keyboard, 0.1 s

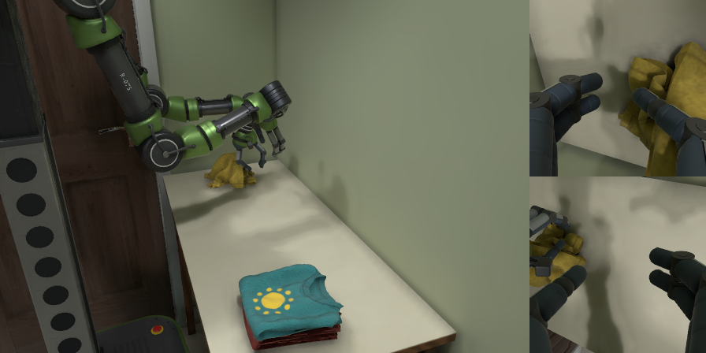R 7 437 1267, 12 91 40, 61 25 -75, 59, tips 0 -39 145, 12 38 146, -12 38 146. L -50 576 1440, 29 95 10, -93 31 -21, 29, tips 0 23 145, 12 -23 146, -12 -24 146. Base. Camera 649, -1 40 92, 100 2 0

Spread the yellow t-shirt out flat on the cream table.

L> e1 x7 thumb 0 -5 -1 index 0 4 -1 middle 0 4 -1
